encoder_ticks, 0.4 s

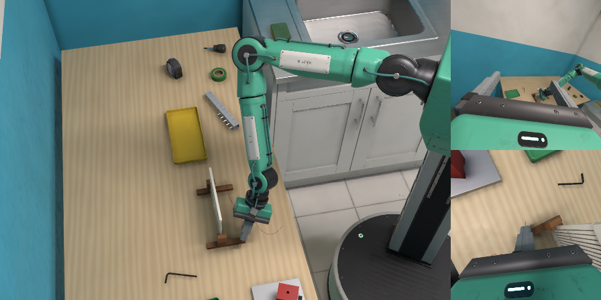R joints 40 85 -94 108 14 -28 -125, 416 -539 56, 49 -8 -87, 30 -92 25, 0. L joints 53 25 -23 110 -84 61 -17, 580 35 624, 18 -98 -7, -98 -19 7, 110. Torso joints 800. Camera 1245 -203 1655, -55 -26 -79, -41 91 -2
2509,3018,978,3277,2208,1731,624,0,2655,2336,1782,3299,1090,2737,1860,110,800

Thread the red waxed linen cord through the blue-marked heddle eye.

2462,3043,992,3324,2026,1659,888,0,2655,2336,1781,3299,1089,2737,1860,110,800
